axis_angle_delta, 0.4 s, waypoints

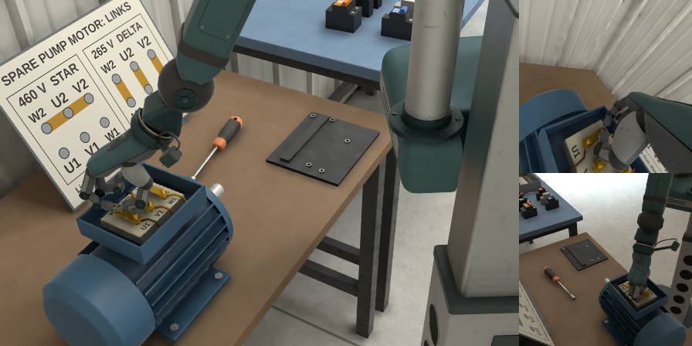R 1 601 206, -11 6 -99, 8 100 5, 4, tips 17 34 105, 20 61 108, 7 44 67. Base. Camera -720 336 868, 77 5 -64, 1 -100 -6

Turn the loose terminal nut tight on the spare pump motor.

position: 0.1 0.0 0.0; rotation: -0.94 0.25 -0.23 0.2; gripper: 0.0; thumb: -0.7 0.4 0.0; index: 0.6 -0.6 0.0; middle: 0.0 0.0 0.2
base: 0.0 0.0 0.0
